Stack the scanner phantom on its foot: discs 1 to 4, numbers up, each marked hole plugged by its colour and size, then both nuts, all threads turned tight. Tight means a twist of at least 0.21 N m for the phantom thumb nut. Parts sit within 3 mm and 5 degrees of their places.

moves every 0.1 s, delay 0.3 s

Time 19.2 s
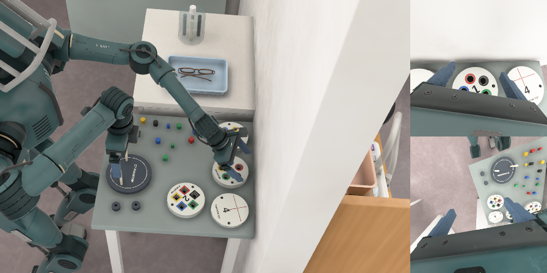C553 R463796449499600499511501599110e415753393 L555870495562578488477503403100e469809551

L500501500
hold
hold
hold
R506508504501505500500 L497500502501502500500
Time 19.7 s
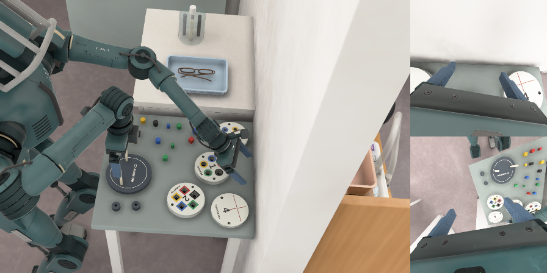C553 R463796449499600499511501599110e415753393 L556872494563577487480500402100e468810550

R513517508503510500470 L493500504502504502480
R524530514505517500500 L488501508504509504500
R531539519506524500500 L482501510505513505500
R535544522507527501500e524510514 L476501513505517506500
R537545523508528501500e525511516 L473500515505519508500
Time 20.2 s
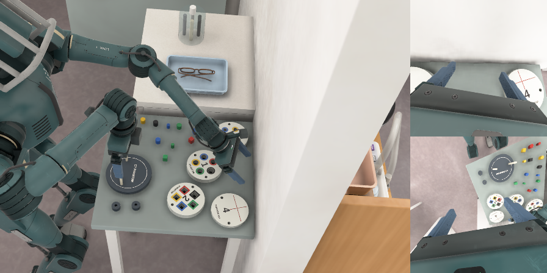C553 R466800451499600501518499598108e417754394 L555872495562578487477501403096e468810552

R537546523509528501500e526515516 L472500515505520507500
R537547523509528502500e528519518 L471500514505521507500
R538547522509528504500e528522520 L471501515504522507500
R538546522509528504500 L472500515503522506500
R537546523509528505500 L471500516502522505500
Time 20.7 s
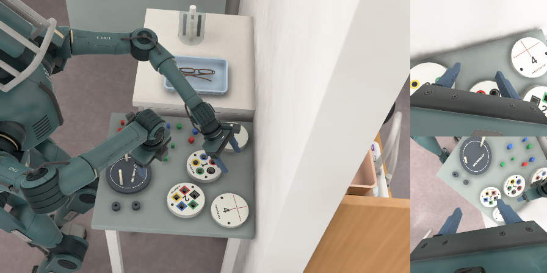C553 R484822462501599514561488578080e430760401 L543872502547585477448506415080e468806568

R537546523509528506500 L472500515501521504500
R538546523509528506500 L474500514500520504500
R537545522509527507500 L478500511500517504500
R536545521509526508500 L485502507500513502500
R535543521509525508500 L492505504499509501500
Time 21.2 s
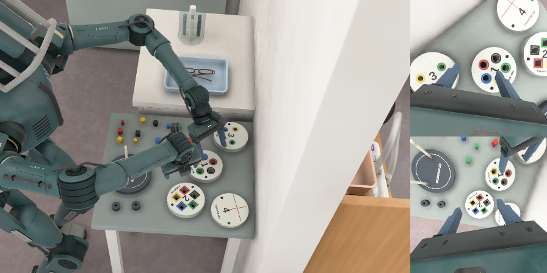C553 R504848473503596528593487535080e445774413 L527871510528590466419504442080e464806584

R527533516507519506500
R518522511505513504500 L500501501500501501500
R509510505
R503503502501502500500 L500500499
hold
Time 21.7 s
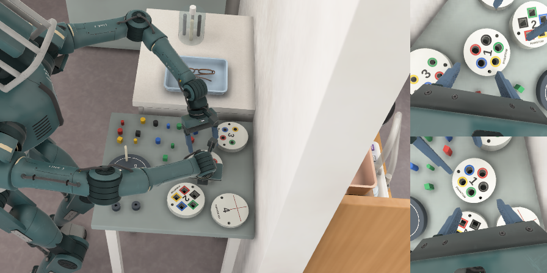C553 R521870484505591540600499490080e455797428 L520873514517590461408500461080e461808589

hold
hold
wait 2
R495502501 L495503501
R490506503 L490506502e498498505
R489512503 L490512502
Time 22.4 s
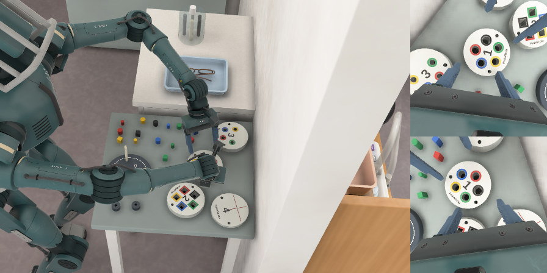C553 R524873485506591542599500484080e455800431 L520873514517591461408500461080e462808589

R492517502 L493516501
R496518501 L496518501
R499515501 L499514500
R500508501 L500508498
R500503502 L501503497
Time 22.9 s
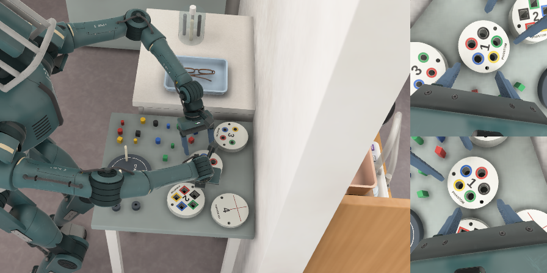C553 R520877486507591542599500484080e455800429 L517877514517591461408500461080e461808591

R499500505 L501500495
R499500507 L501499494
R499500506 L501499494
R499499507 L501499493
R498494508e501492504 L500494493
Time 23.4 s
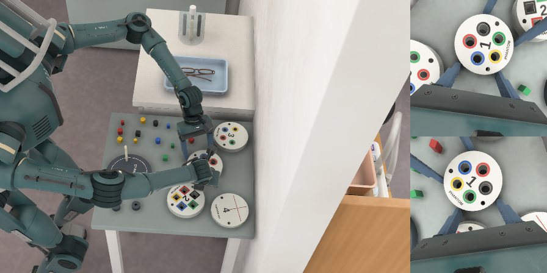C553 R519881487506591542599500484080e455803430 L517881513517591461408500461080e461810589

R496488508501500500500e501487502 L499488493
R492478507501502500500 L495478493498503499500
R487473506502504500500 L491472492498506499500
R483473505502505500500 L489472491498508499500
R479477505502507500500 L485476491498509500500
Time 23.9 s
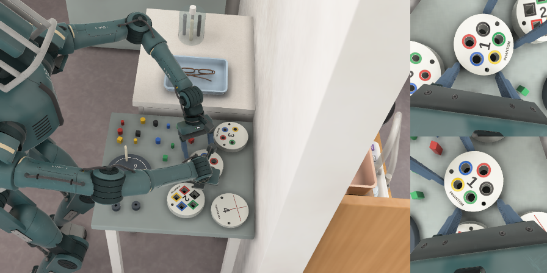C553 R520879488507591540599500483081e455800431 L517880513516591463408500460081e461809589

R476479505502508500500 L483479491498510500500
R474479504502509500500 L482479490498511500500
R472478503502510501500e488470487 L480478489498512500500
R471477503502510501500e486474484 L478477489498513500500
R469475504502511500500e485475485 L476476489498514500500
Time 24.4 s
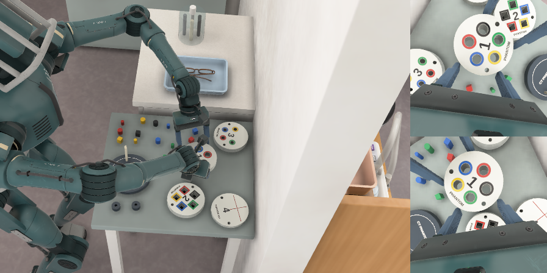C553 R511868487512591539596499471081e452784423 L511868513512591461404500471081e460804593

R467475504502512499500e483473487 L475475489498515500500
R466480504503512500500e483475490 L473480488498515500500
R466487503503511500500e485479492 L472487488498515500500
R474494504502508500500e491489494 L477495489498512500500
R482497505502505499500e496497494 L483499490498508501500
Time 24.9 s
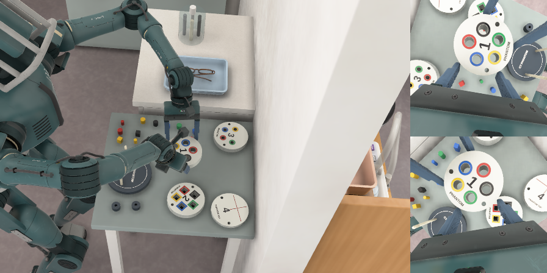C553 R495856485521592534587499451081e443767416 L501856511503591459400500492081e458800595

R492499506e499502495 L489500492498505501500
R498498506e500502498
hold
hold
hold
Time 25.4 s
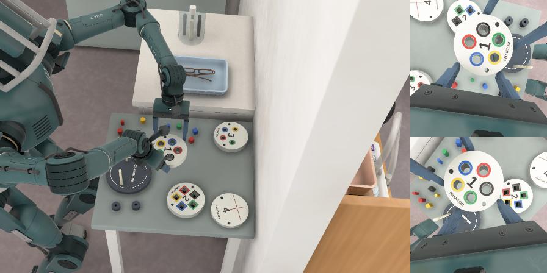C553 R482854485525592531579499438081e438761413 L492853509497591460400500507081e458799596

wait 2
R495498505e500504495 L490500493
R487498503e498506489 L482500491
R477498501502499499500e496507483 L473500489
R469499499e495510478 L465500488
R463499498e493509478 L458500488
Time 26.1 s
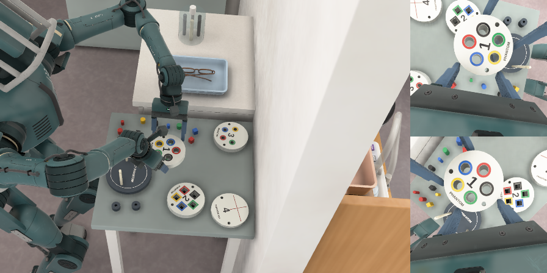C553 R481854484525592531579499438081e438761412 L490854508497591459400500508081e458799597

R460499497 L455500487497502501500
R461499497 L457500488
R464500498 L460500489e499496501
R473500499501498500500 L469500491
R482499501 L478500492
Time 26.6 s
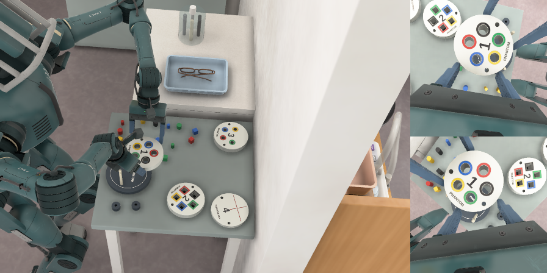C553 R462854481526591531578499438081e434764402 L471854505497591459400500508081e456798600

R492498503 L488499494
Re501498500
hold
R501499504
hold
